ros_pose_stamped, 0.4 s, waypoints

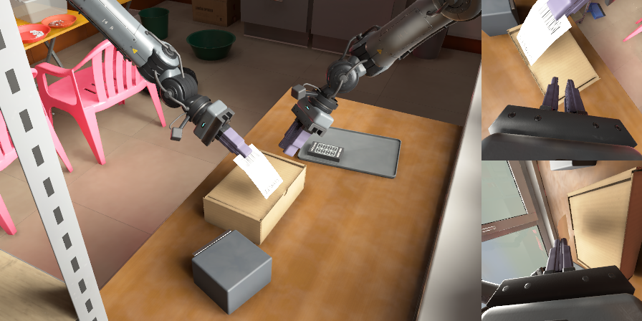R 53 24 167, 27 82 -50, -15 -48 -86, 0. L -37 108 135, 33 -49 -81, -82 -57 0, 16. Base. Camera 851 242 761, -77 -22 -60, -27 96 -1
right_pose: {position: {x: 0.0530, y: 0.0237, z: 0.1674}, orientation: {x: -0.856, y: 0.134, z: -0.079, w: 0.492}}
right_gripper: {position: 0.0001}
left_pose: {position: {x: -0.0374, y: 0.1082, z: 0.1354}, orientation: {x: 0.841, y: -0.443, z: 0.274, w: 0.144}}
left_gripper: {position: 0.0165}
base: {forward: 0.0000, left: 0.0000, turn_left: 0.000}

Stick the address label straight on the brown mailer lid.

right_pose: {position: {x: 0.0247, y: 0.0283, z: 0.1675}, orientation: {x: -0.857, y: 0.120, z: -0.069, w: 0.497}}
right_gripper: {position: 0.0000}
left_pose: {position: {x: -0.0376, y: 0.1082, z: 0.1354}, orientation: {x: 0.841, y: -0.443, z: 0.274, w: 0.144}}
base: {forward: 0.0000, left: -0.0001, turn_left: 0.001}
